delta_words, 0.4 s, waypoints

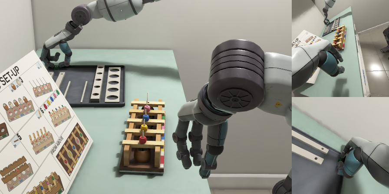R -371 544 1639, 0 100 0, -100 0 0, 6, tips 24 39 133, 26 77 135, 9 54 93. L 110 417 678, 0 100 0, 40 0 -92, 20, tips 21 -38 153, 30 -78 155, 6 -78 154. Base. Camera 559, 1 38 92, 100 -2 0

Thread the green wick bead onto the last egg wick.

R close 6t500502500i501493500m500501500 L right 0 open 1t500500500i500500500m500500500 B500500500
